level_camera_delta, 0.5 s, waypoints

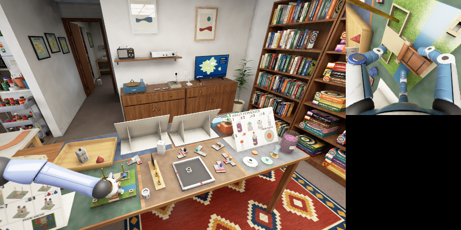R -356 743 532, -19 78 59, 15 62 -77, 73, tips 0 -48 147, 37 22 146, -37 21 147. Base. Camera 801, -1 47 88, 100 2 0

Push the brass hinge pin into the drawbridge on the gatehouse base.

R499474500500500500495t500506500i500499500m500500500 B500500500
